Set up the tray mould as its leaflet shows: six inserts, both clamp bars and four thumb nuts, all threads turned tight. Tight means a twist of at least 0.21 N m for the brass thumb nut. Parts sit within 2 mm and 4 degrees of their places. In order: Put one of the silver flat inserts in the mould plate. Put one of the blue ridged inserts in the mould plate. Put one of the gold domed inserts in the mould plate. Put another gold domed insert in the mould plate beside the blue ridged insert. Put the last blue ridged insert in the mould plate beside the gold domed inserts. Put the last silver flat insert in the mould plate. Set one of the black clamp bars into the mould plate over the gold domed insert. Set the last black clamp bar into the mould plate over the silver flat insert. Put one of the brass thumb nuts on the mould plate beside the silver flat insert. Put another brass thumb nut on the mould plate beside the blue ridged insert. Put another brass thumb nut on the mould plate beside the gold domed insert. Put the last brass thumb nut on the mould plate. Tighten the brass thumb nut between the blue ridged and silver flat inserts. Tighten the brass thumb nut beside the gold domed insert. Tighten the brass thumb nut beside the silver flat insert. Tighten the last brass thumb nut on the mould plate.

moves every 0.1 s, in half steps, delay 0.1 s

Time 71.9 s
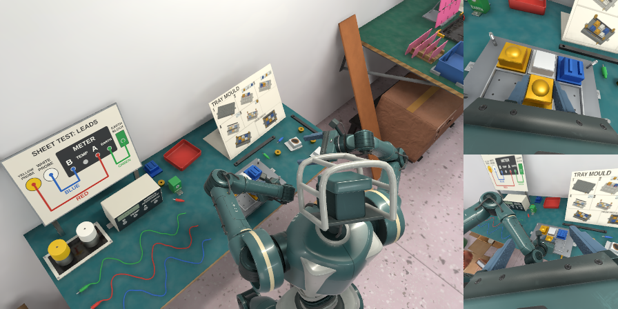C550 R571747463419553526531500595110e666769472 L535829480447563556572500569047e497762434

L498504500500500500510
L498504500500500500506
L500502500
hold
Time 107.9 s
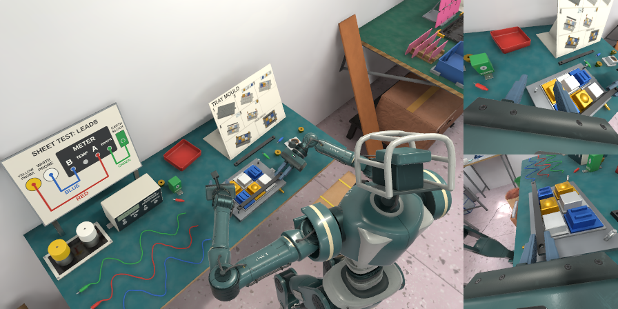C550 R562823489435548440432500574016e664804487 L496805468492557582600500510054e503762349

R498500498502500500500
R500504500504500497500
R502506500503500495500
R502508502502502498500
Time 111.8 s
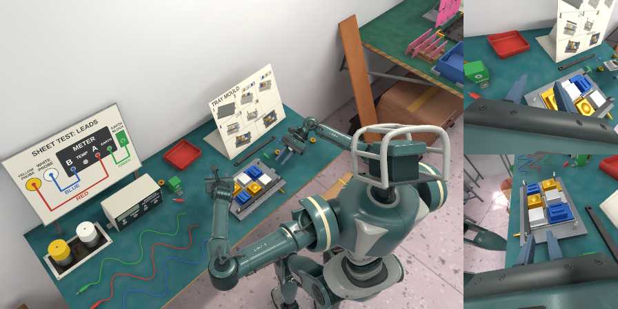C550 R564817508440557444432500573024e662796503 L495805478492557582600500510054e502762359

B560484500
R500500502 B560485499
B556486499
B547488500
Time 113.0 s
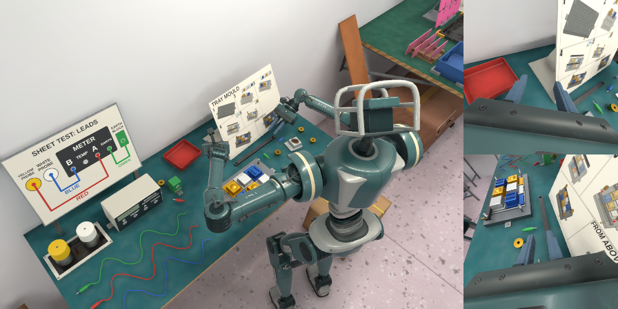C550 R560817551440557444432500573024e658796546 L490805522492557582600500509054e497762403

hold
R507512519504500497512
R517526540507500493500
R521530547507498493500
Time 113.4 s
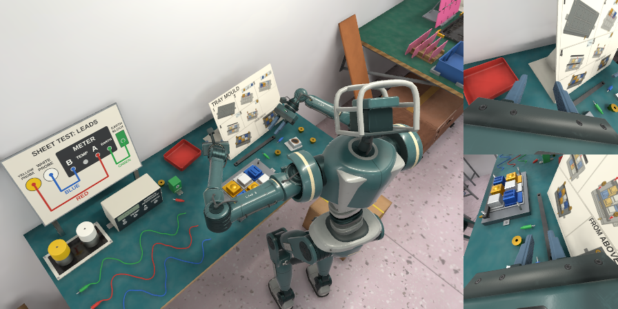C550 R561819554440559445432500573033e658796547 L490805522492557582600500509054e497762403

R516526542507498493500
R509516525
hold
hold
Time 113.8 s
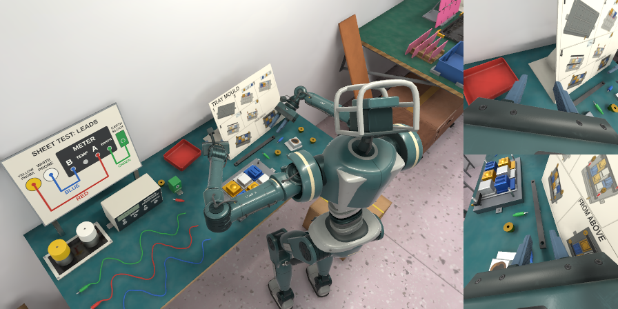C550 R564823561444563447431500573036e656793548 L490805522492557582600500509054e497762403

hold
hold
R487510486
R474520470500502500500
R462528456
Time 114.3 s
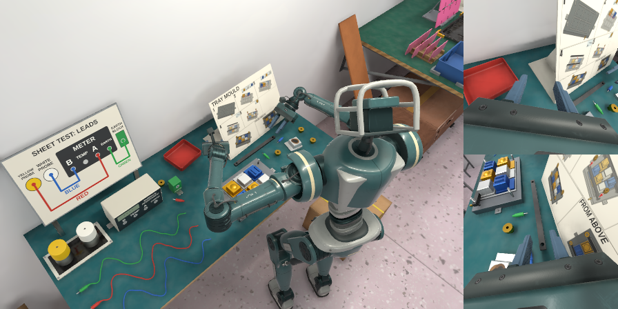C550 R562824559443563447431500573036e656794547 L490805522492557582600500509054e497762403

R459532454
R462534458
R468530467
R475528476
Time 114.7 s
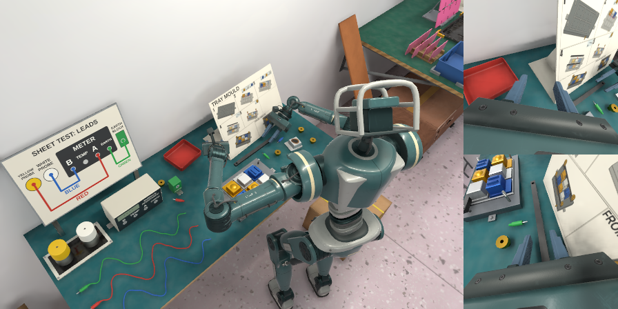C550 R554831550443563447432500573036e651797544 L490805522492557582600500509054e497762403

R481524483
R488514490
hold
hold
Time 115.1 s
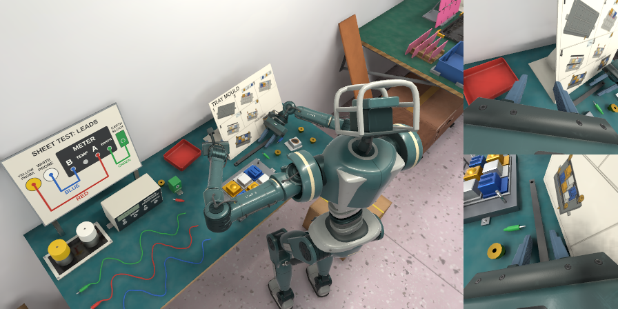C550 R550835547443563447432500573036e648799542 L490805522492557582600500509054e497762403

hold
R502500500500500500464
hold
R500500500
hold
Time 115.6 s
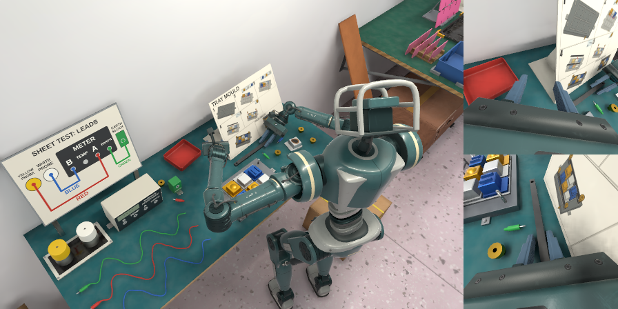C550 R550835547443563447432500573020e648799542 L490805522492557582600500509054e497762403

hold
hold
R500490498
R500472498
R498450498
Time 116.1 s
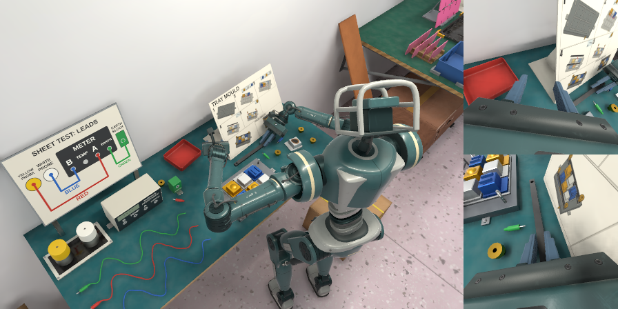C550 R550835547443563447432500573015e648799542 L490805522492557582600500509054e497762403

R498436498
R494432489
R488430476
R480436457
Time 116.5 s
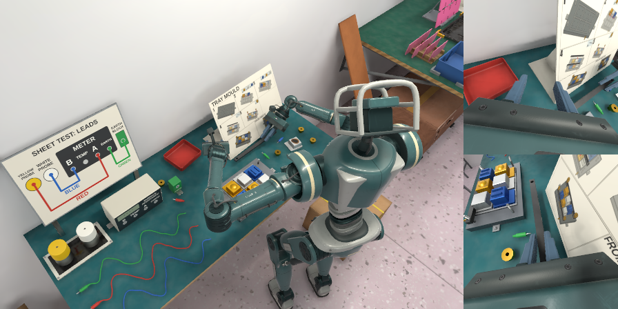C550 R550823546444564448432500573015e649795545 L490805522492557582600500509054e497762403

R470446434498500502500
R463460417
R459470410
R459478406496498503500
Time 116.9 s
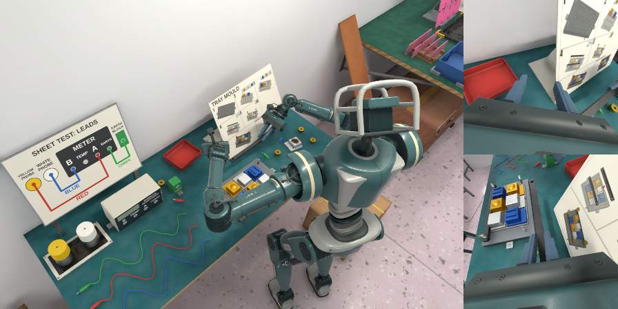C550 R544812534443564448432500574015e646793545 L490805522492557582600500509054e497762403

R458484404
R459490408e461510474
R465500417e464512472
R475514437
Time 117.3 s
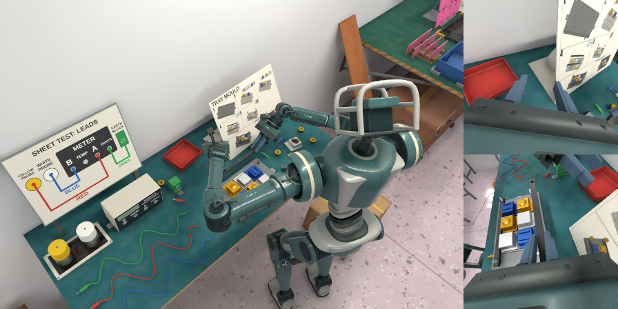C550 R535809514444563447432500573015e638794541 L490806522492557582600500509054e497762403

R486528466
R496528489500500502500
R500514498
R500502500
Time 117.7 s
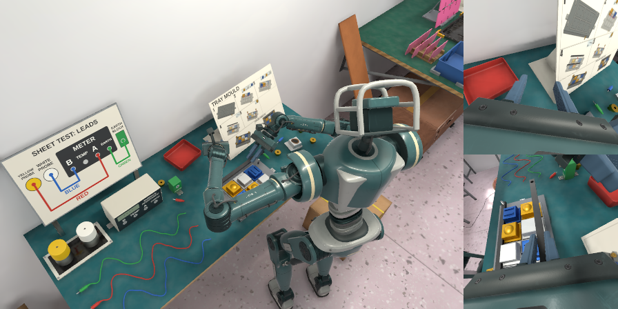C550 R531814505444563447432500573015e635796537 L490806522492557582600500509054e497762403

hold
hold
R500510500
R502520498
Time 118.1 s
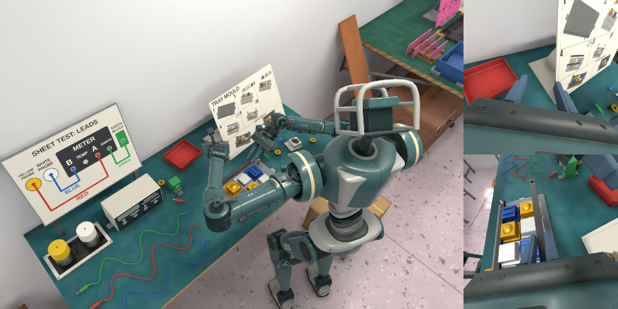C550 R531814505443563447432500573015e635796537 L490805522492557582600500509054e497762403

R502526498
R502524498498500502500
R500518498
R500512498
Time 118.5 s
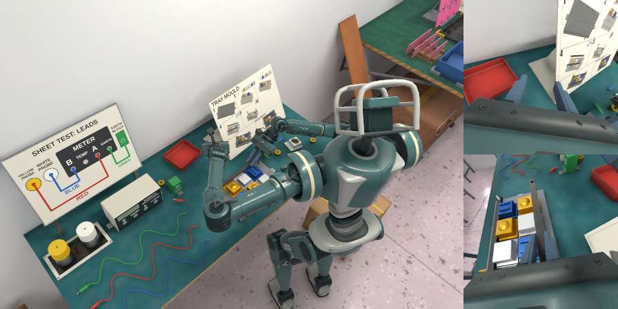C550 R531820505443563447432500573015e636799535 L490805522492557582600500509054e497762403

R500508500
R500508500
hold
hold
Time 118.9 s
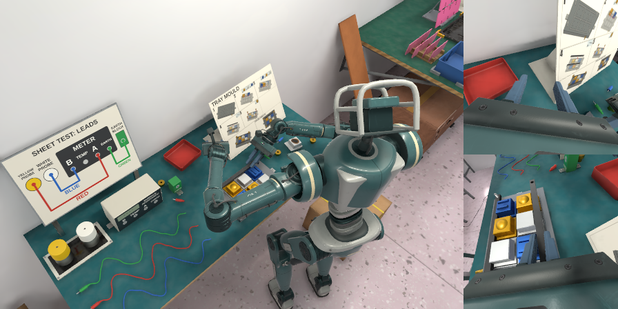C550 R531822504443563447432500573015e636800535 L490805522492557582600500509054e497762403

R500498500
hold
hold
hold
R500500500500500500510
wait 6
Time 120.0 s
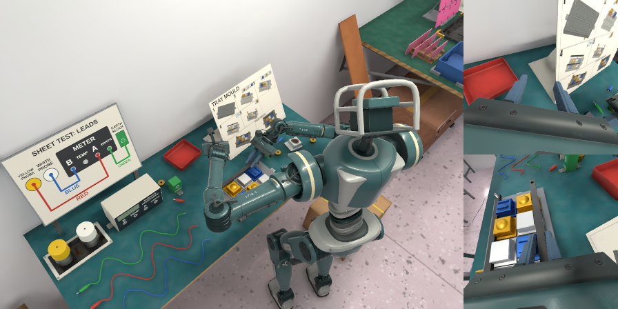C550 R531822504443563447432500573025e636800535 L490805522492557582600500509054e497762403

hold
R502496502
R507488507496500503500
R517484515493500507500
R531490527490500512500
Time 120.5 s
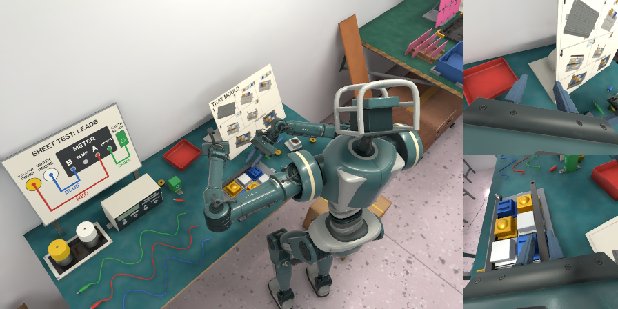C550 R532821505442562446432500573025e637800535 L490805522492557582600500509054e497762403

R539498534486500515500
R537506534486500513500
R529514527490500510500
R517520513493498507500
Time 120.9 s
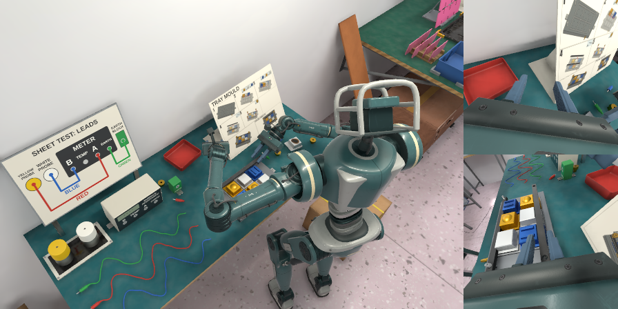C550 R539820512437552442432500573025e647805536 L490805522492557582600500509054e497762403

R505522505
R500514500
hold
hold
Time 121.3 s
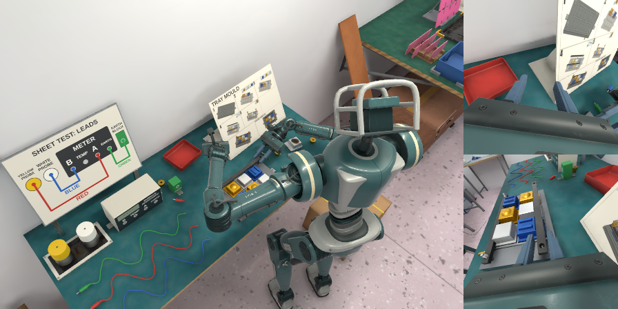C550 R541824514436548440431500573025e650808535 L490805522492557582600500509054e497762403

R500500500500500498474
hold
hold
hold
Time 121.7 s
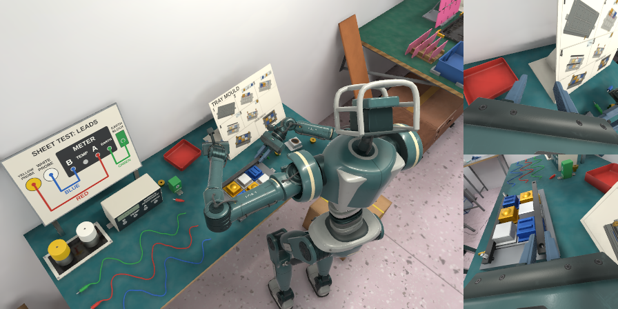C550 R541824514436548440432501573016e649808535 L490805522492557582600500509054e497762403

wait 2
R498498498
R495498497
R491496494498502502500
R491496494
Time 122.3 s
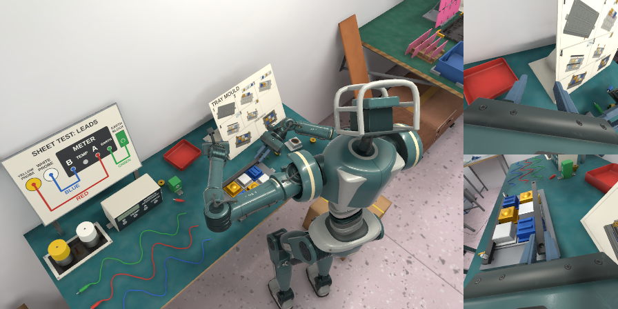C550 R541824513436548440431501573016e649808535 L490805522492557582600500509054e497762403

R493496495
R496496499500500500500
R498500500502500498500
R500504500502500498500
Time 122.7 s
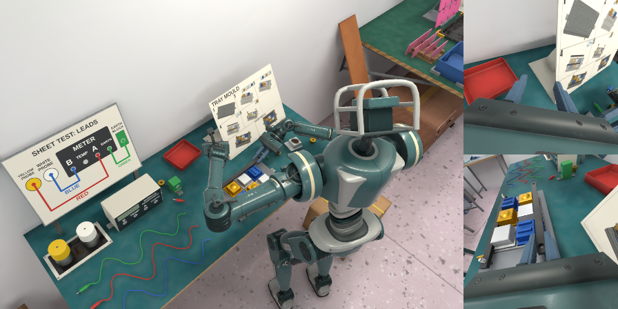C550 R539823512436549441432500573016e648807535 L490805522492557582600500509054e497762403

R502506500504500497500
R502508500502502498500
R502508502502502498500
R502512502
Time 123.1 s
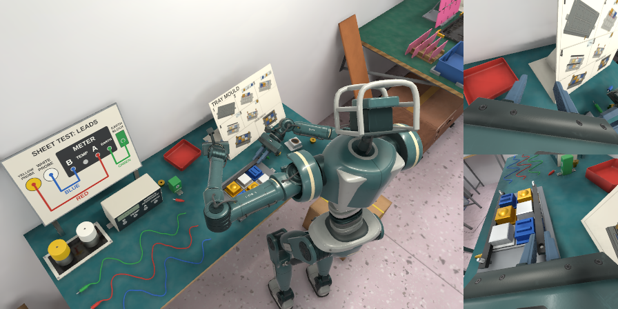C550 R539825512437552442432500574016e647807535 L490805522492557582600500509054e497762403

R500514502502498498500
R500514502
R502512500502498498500
R502512500
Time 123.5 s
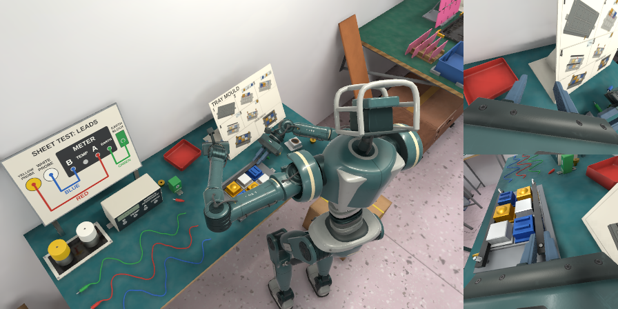C550 R539827512438551441432501573015e647807535 L490805522492557582600500509054e497762403

R500512500502502500500
R500510500
R500506500502504498500
R500504502502502498500
